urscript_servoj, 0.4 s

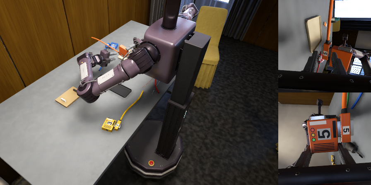R joints 74 84 -121 128 13 32 -44, 365 -91 142, 27 96 -9, 8 -12 -99, 59. L joints 46 42 -61 96 -48 31 -58, 441 -34 111, -16 -95 -28, -11 -26 96, 33. Torso joints 745. Base. Camera -292 867 930, 34 -61 -71, -84 -54 6
servoj([1.2848, 1.4587, -2.1116, 2.2263, 0.2288, 0.5513, -0.7716]) # right
rq_move(118) # right
servoj([0.8067, 0.7280, -1.0684, 1.6725, -0.8423, 0.5464, -1.0097]) # left
rq_move(178) # left
set_torso([0.745])
set_base([0.000, 0.000, 0.0000])

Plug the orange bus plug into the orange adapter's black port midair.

servoj([1.5284, 1.4764, -1.9275, 2.0124, -0.4692, 0.7466, -0.9524]) # right
rq_move(140) # right
servoj([1.1421, 0.6843, -1.1612, 1.8238, -1.2024, 0.1336, -0.7337]) # left
set_base([0.000, 0.000, 0.0002])
